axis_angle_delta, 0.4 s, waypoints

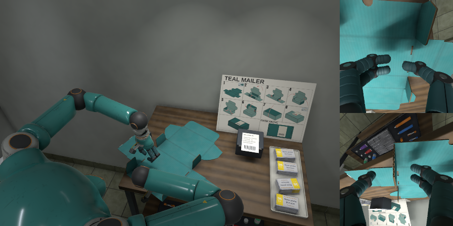R 396 -98 849, 48 0 -88, 0 100 0, 70, tips 0 -51 146, 12 36 147, -12 37 147. L 459 75 868, 7 0 -100, -1 100 0, 20, tips 0 19 129, 12 -18 131, -12 -18 131. Base. Camera -24 -545 1791, 55 52 -65, 66 -75 -6

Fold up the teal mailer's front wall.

right position: 0.0 0.0 0.0; gripper: 3.6; thumb: 0.0 1.7 0.0; index: 0.0 -1.9 0.0; middle: 0.0 -1.9 0.0
left position: 1.3 -1.4 -2.1; rotation: -0.16 0.99 0.00 1.4; gripper: 2.0; thumb: 0.0 0.0 0.0; index: 0.0 0.0 0.0; middle: 0.0 0.0 0.1
base: 0.0 0.0 0.0
